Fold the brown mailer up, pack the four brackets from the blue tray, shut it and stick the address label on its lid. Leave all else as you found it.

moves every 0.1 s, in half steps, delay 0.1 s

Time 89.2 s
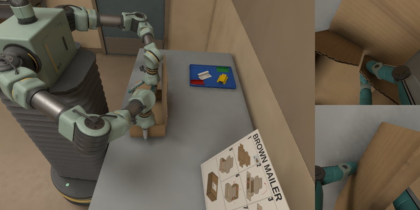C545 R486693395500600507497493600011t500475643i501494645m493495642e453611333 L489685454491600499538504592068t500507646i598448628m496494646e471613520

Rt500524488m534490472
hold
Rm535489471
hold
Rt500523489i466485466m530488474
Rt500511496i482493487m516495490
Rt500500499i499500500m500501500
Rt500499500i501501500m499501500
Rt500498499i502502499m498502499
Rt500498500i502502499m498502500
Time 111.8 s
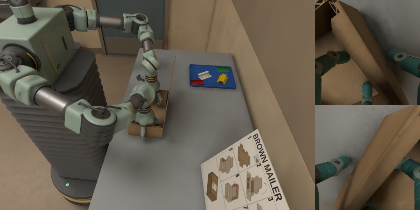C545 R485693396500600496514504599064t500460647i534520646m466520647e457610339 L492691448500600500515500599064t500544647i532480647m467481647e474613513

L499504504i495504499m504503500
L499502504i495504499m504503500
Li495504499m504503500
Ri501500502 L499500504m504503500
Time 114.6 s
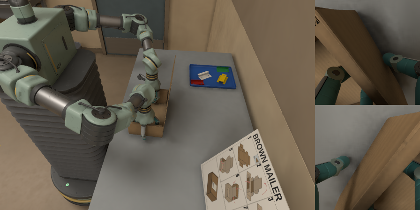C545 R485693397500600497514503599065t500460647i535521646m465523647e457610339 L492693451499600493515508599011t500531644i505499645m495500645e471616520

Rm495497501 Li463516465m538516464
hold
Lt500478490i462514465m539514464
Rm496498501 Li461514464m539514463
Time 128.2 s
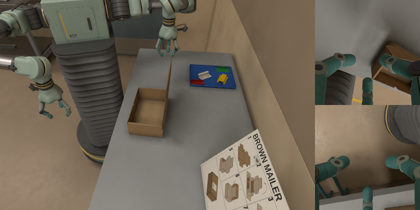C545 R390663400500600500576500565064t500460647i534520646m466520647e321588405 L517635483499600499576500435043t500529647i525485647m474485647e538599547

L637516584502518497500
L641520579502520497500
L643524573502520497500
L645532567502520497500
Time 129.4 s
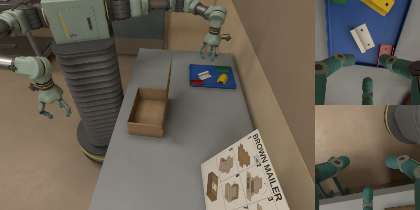C545 R390663400500600500576501565064t500460647i534520646m466520647e321588405 L576661507499600500554501416043t500529647i525485647m474485647e532603562

hold
hold
hold
hold
hold
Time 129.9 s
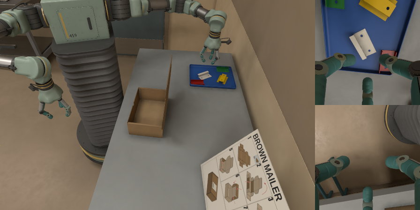C545 R390663400500600500576500565064t500460647i534520646m466520647e321588405 L577664507500600500553500415043t500529647i525485647m474485647e532603562

hold
L498496499
hold
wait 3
L491530516500504500500
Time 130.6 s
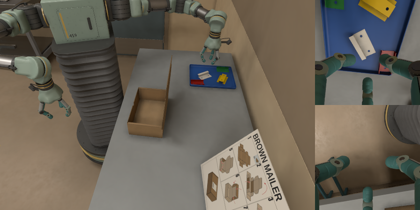C545 R390663400500600500576500565064t500460647i534520646m466520647e321588405 L577664507500600500553500415043t500529647i525485647m474485647e532603562

L486562532500508500500e485526521
L481586543500510500500
L481586543499508502500
L482578534500506500500
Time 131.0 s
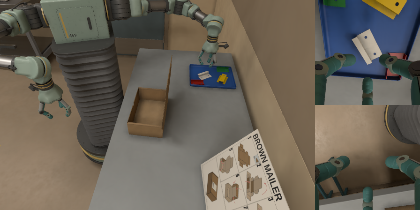C545 R390663400500600500576500565064t500460647i534520646m466520647e321588405 L575675512500600500549500413043t500529647i525485647m474485647e529607565

L488568526500504500500
L492556514498504499500
L495548506e497524498
L498540503
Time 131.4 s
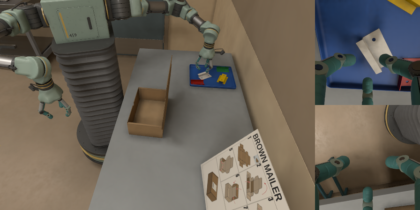C545 R390663400500600500576500565064t500460647i534520646m466520647e321588405 L574686515500600500547500412043t500529647i525485647m474485647e528610566

L498536503
L498528503
L497520500
L497510500
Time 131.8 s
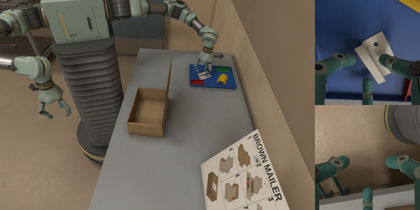C545 R390663400500600500576500565064t500460647i534520646m466520647e321588405 L574692515500600500547500412043t500529647i525485647m474485647e528613566

hold
hold
hold
Lt500495500i496502500m504502500
Li496503500
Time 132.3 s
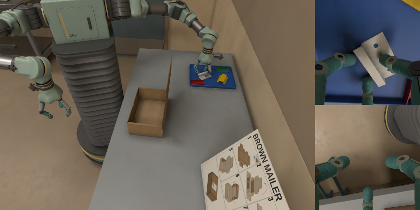C545 R390663400500600500576500565064t500460647i534520646m466520647e321588405 L574692515500600500547500412041t500528647i525485647m475486647e528613566

Lt500494500i496503500m504502500
Lt500494500i496503500m504502500
Lt500495500i496503500m504502500
Lt500494500i495502500m504503500
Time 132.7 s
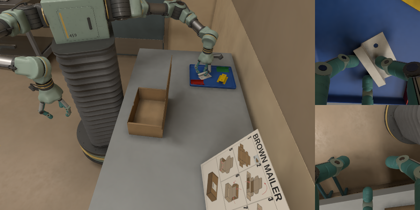C545 R390663400500600500576500565064t500460647i534520646m466520647e321588405 L574692515500600500547500412028t500520647i520489647m480488647e528613566

Lt500495500i495502500m504503500
Lt500494500i495502500m504503500
Lt500500499i495503500m505503500
Lt500500499i495504499m505503499
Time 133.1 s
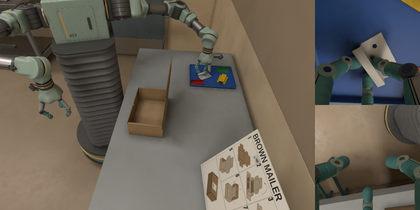C545 R390663400500600500576500565064t500460647i534520646m466520647e321588405 L574692515500600500547500412020t500517647i515490647m484490647e528613566

Li494504499m506504499
Li495504499m506503499
Li495504499m505503499
Li495504499m505504499
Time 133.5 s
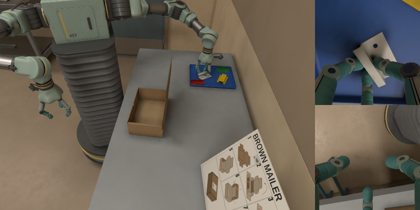C545 R390663400500600500576500565064t500460647i534520646m466520647e321588405 L574692515500600500547500412014t500519647i511493647m489492647e528613566

Li495504499m505504499
Li494505499m505504499
Lm506504499
Lt500496499i495504497m504504498
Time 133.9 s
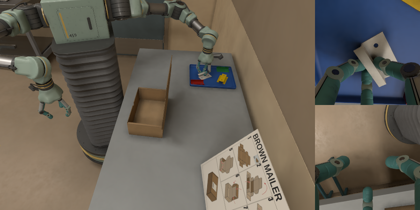C545 R390663400500600500576500565064t500460647i534520646m466520647e321588405 L574692515500600500547500412010t500519647i507494648m492494648e528613566

Lt500490496i489508492m510508493
Lt500485493i483512487m517511487
Lt500483492i481513486m518512486
Li482512486
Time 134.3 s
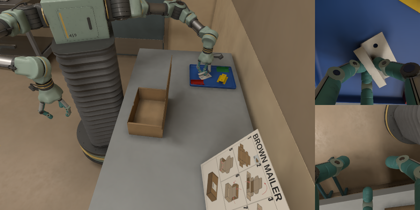C545 R389663400500600500576500565064t500460647i534520646m466520647e321588405 L574692515500600499547499412005t500517646i505496646m494495646e528613566

hold
hold
L496494505
L496486505
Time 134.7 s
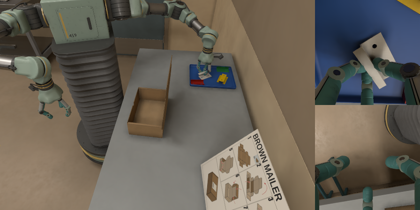C545 R389663400500600500576500565064t500460647i534520646m466520647e321588405 L574692515501600499547499412004t500517646i505496646m494496646e528613566

L496470505
L494454501
L482420494i483509488e499474512
L465392487e495474516
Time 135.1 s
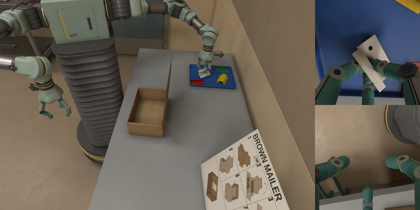C545 R390663400499600500576501566064t500460647i534520646m466520647e321588405 L573686515500600500547500412000t500514645i505498645m494498645e528610567

L445384480
L432392475
L417414468
L412434465e498486506
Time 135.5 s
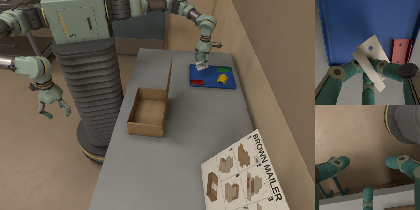C545 R389663400500600500576500565064t500460647i534520646m466520647e321588405 L563668511501600500547499412000t500514645i505498645m494498645e526606571

L431458472e501496498
L459476485
hold
L494496501
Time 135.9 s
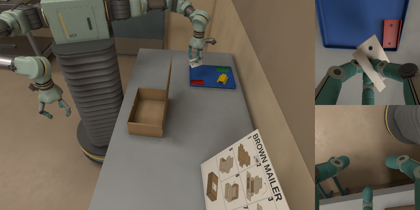C545 R390663400500600500576500565064t500460647i534520646m466520647e321588405 L555663507500600500547500412000t500514645i505498645m494498645e525606572

hold
hold
B496501500
B486505500
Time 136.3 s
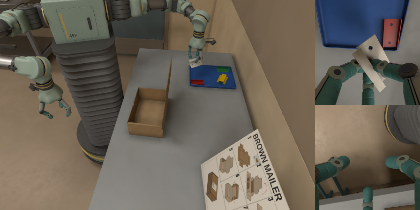C545 R390663400500600500576500566064t500460647i534520646m466520647e321588405 L555664508500600500547500412000t500514645i505498645m494498645e525606572

B471510500
B457515500
B449518500
B447519500
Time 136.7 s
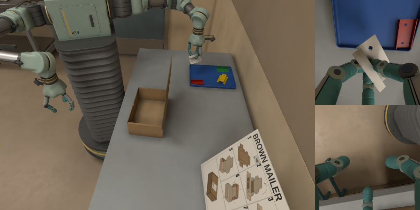C545 R391663417500600500576500565064t500460647i534520646m466520647e322587422 L556663524500600500547500412000t500514645i505498645m494498645e526606590

B451518500
B460514500
B475509499
hold
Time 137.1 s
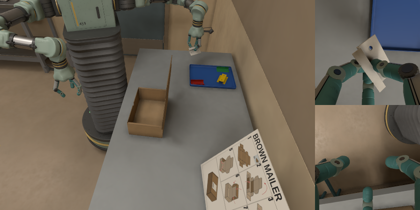C545 R393662436499600499576501565064t500460647i534520646m466520647e324588439 L558664543500600499547499412000t500514645i505498645m494498645e529606606

hold
hold
hold
hold
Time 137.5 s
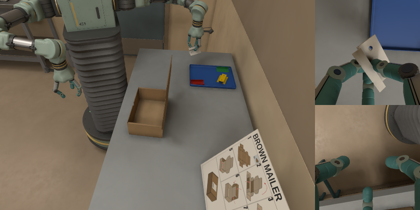C545 R392663433500600500576500565064t500460647i534520646m466520647e324588440 L558664540500600500546500411000t500514645i505498645m494498645e529605606

hold
hold
hold
hold
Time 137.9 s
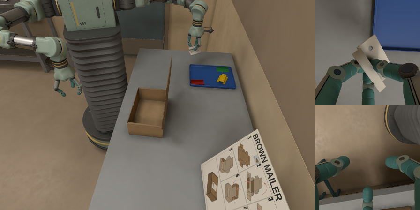C545 R392662435500600500576501565064t500460647i534520646m466520647e324588440 L558664542500600500547500411000t500514645i505498645m494498645e529606606

L491468496
L480438490
L453410473498502499500
L422398450497506498500e520478473
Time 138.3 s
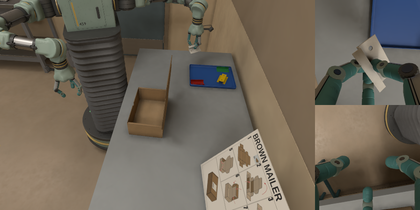C545 R392663435500600500576500565064t500460647i534520646m466520647e324588440 L556657540500600500546500411000t500514645i505498645m494498645e529603606

L399404425495514496500e532484454
R497498500 L386416409492522494500e539486437
L381436398490526493500e546484417
R499496502 L382448391489528494500e551482401
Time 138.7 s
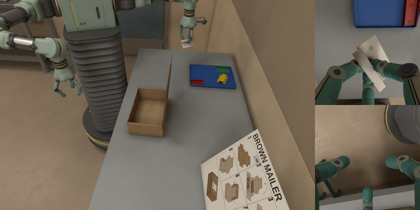C545 R392663435500600500576500565064t500460647i534520646m466520647e324588440 L539643527503600496537495407000t500514645i505498645m494498645e534600597

L384460385489530494500e553474380
L387468377488530496500
L392474371486530495500
L395480366486530495500
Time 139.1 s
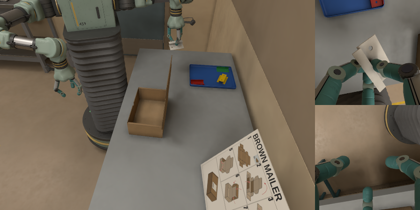C545 R392663435499600500576501565064t500460647i534520646m466520647e324588440 L521637507505599489521488403000t500514645i505498645m494498645e543595577

L400486362485530497500
L404492357485530497500
L411496355484528498500
L416502351484528498500e484470337
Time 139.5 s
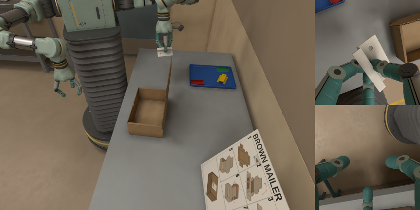C545 R392662435500600500576501565064t500460647i534520646m466520647e324588440 L506636484506598481505481402000t500514645i505498645m494498645e545588550

L424508347486528499500e475478345
L431514345486530499500e468488355
L437520342486530499500
L443526341484530498500
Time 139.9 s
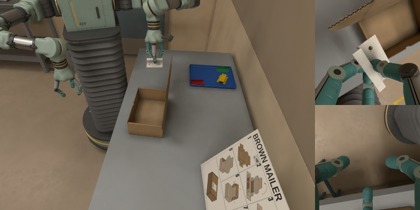C545 R392662435500600500576501565064t500460647i534520646m466520647e324587440 L494638459502596473489474404000t500514645i505498645m494498645e540585526

L453536341483530500500
L460544342483530500500
L469558346484530501500
L476570353484528501500
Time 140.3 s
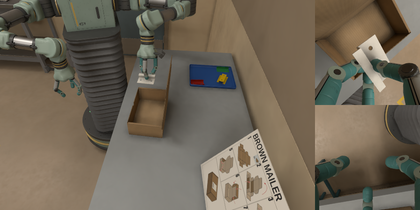C545 R392663435500600500576500565064t500460647i534520646m466520647e324587440 L486645433497594466473467410000t500514645i505498645m494498645e532589508

L485588372484524501500
L493598395487520501500
L499594430490514500500
L501576461
